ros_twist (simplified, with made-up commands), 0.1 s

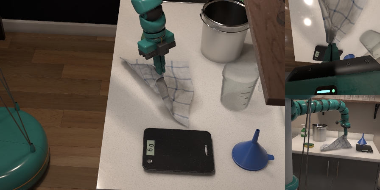R 298 -854 1076, 6 -22 -97, 98 -16 9, 2. Camera -555 -1633 2078, 51 51 -70, 73 -68 4

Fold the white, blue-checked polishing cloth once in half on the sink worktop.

twist: {linear: {x: 0.035, y: -0.134, z: -0.070}, angular: {x: -0.41, y: -0.25, z: -0.38}}
gripper: {position: 0.003}
